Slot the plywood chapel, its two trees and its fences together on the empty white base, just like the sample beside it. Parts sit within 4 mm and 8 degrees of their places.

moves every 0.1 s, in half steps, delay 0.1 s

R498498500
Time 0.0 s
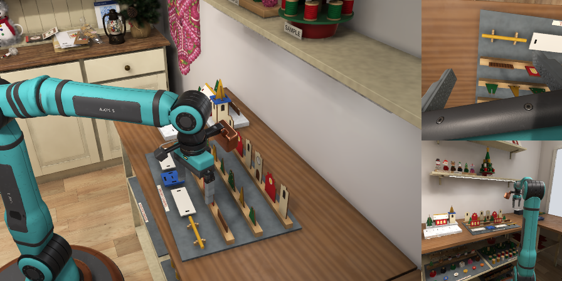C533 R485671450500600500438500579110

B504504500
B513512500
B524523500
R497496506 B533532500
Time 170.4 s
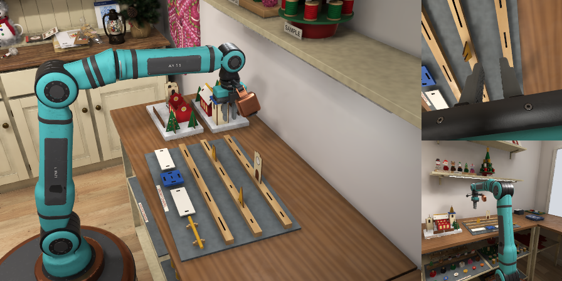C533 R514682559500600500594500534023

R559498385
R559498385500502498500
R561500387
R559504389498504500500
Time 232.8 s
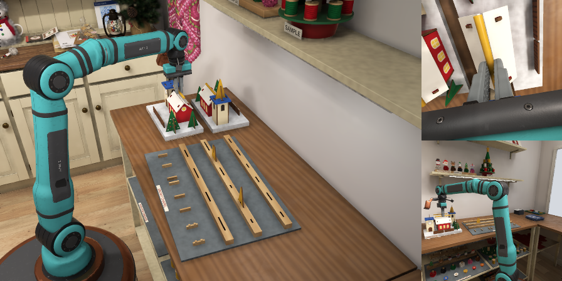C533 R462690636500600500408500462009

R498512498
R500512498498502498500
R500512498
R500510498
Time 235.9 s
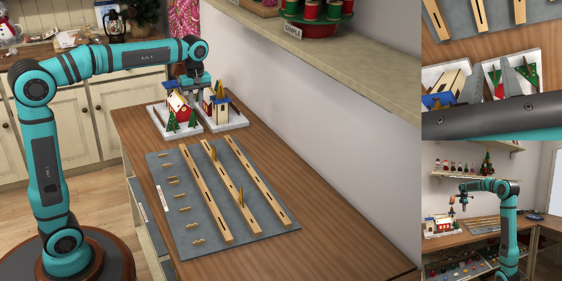C533 R483683587500600500406500466025

R547532384
R547538386500504500500
R547544390
R544548402
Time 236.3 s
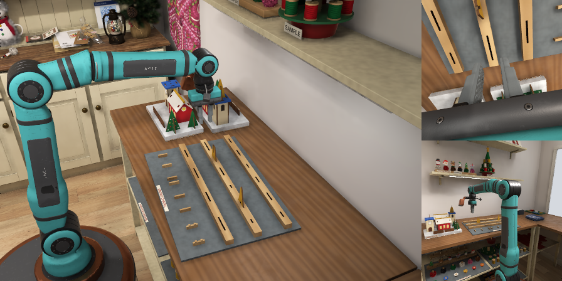C533 R492689566500600501405500467025

R536548415498502498500
R522544444
R511536469
R503524490
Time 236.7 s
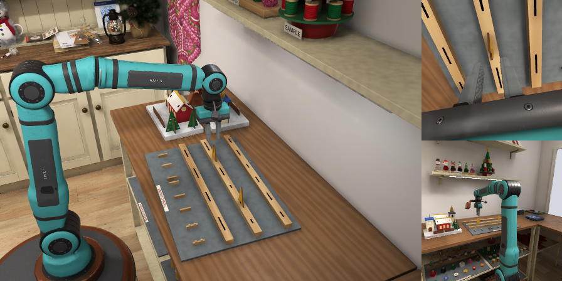C533 R498698553500600501405500468025

hold
R498500500500500500500
hold
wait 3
R496498502
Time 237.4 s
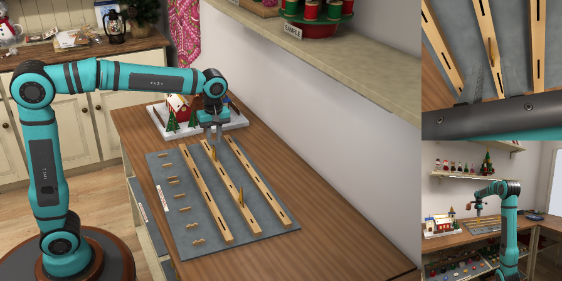C533 R498700552500600500405500468025

hold
hold
R498496502
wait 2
R498512500
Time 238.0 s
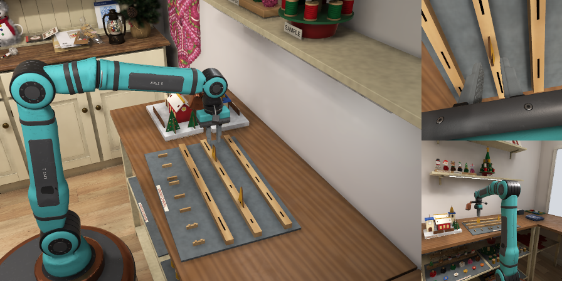C533 R498700553500600500405500468025

R498528500
R498550502
R498562502
R498558500
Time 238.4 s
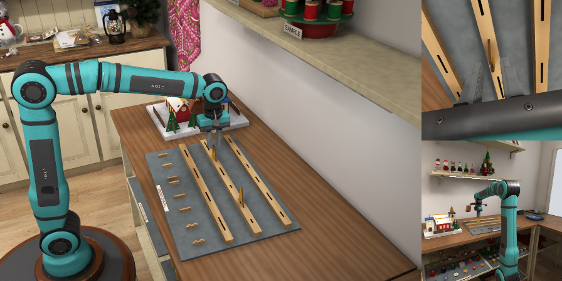C533 R498705553500600500405500469025

R498544500
R498524500
hold
hold
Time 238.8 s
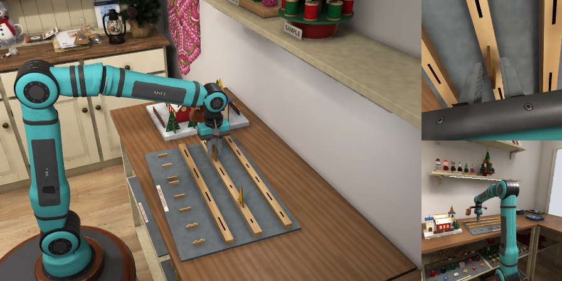C533 R498714553500600500405500468025

R498496500500500500475
hold
hold
hold
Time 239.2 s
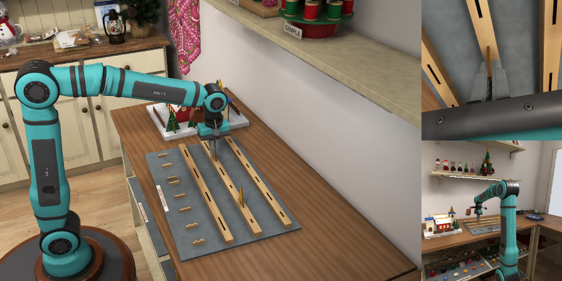C533 R498714553500600500405500468004

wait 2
R496484500
R496468502
R490444515
R485430533
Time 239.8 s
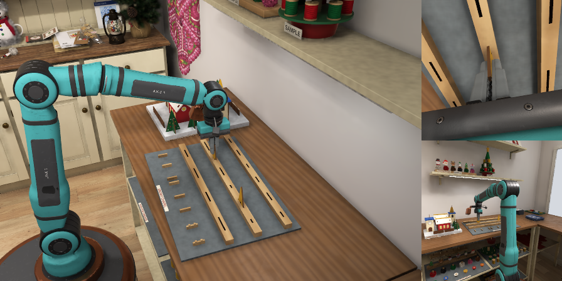C533 R498711553500600500405500468004

R472424560
R462426581500498500500
R456432596
R454438602
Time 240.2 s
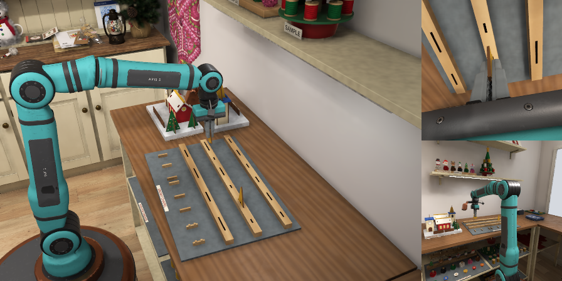C533 R494700562500600500405500468004

R452444606502498500500
R449450608
R449452610502498500500
R449456610500498500500
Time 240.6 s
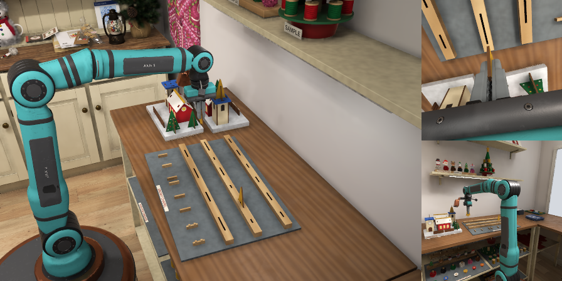C533 R485689582500600500406500467004

R451458610
R449462612502496500500
R449466612
R449468612
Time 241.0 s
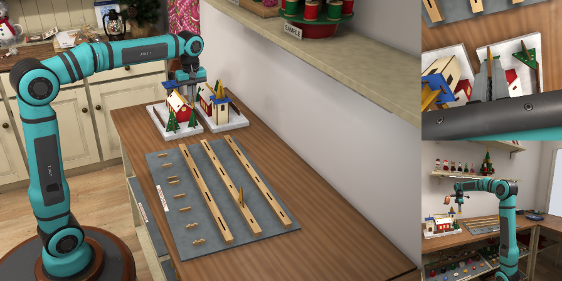C533 R477682602501600500406500466004

R449472614500498502500
R449476614
R449480614
R449484614502498500500
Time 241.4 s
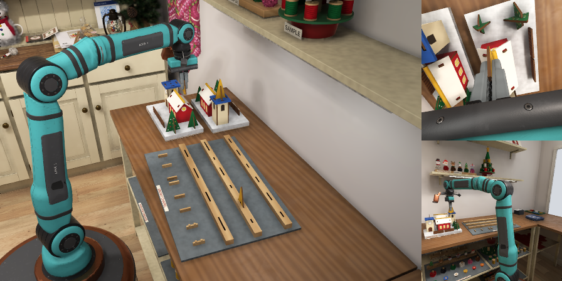C533 R468677623500600499406500465004

R449486614502496500500
R449490616
R449496616
R449502612502498500500
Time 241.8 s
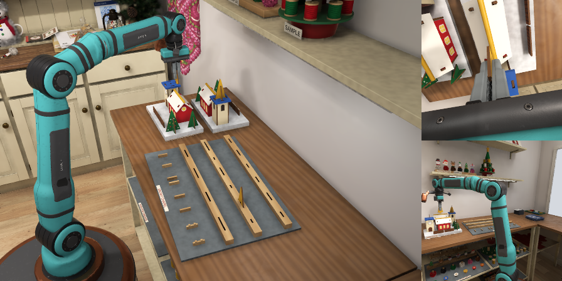C533 R459675643500600500407500463004

R456508596
R464514577502498500500
R477522546
R488524521
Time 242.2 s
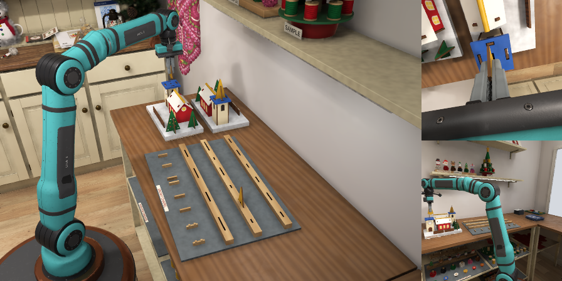C533 R452677659500600500407500462004

R498516504
hold
R500500498
hold
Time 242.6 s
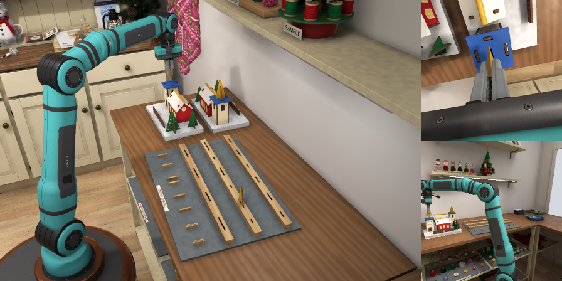C533 R451680662500600500408500462004

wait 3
R500498496
R501498494
hold
R500496496
hold
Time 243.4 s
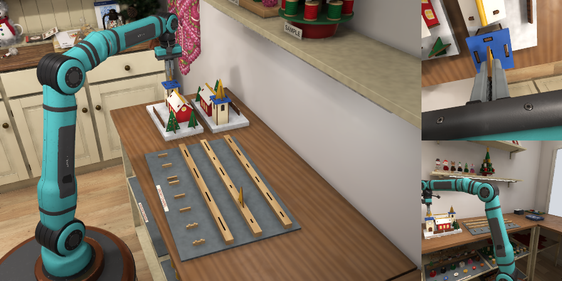C533 R451680662500600500408500462004

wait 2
R500500496
R500504496
R500508498
R498510498
R498510498
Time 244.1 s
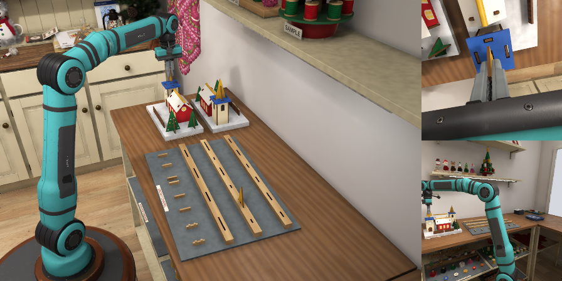C533 R451681662500600500408500462004

R498510498
R500510498
R500512498
R500512498
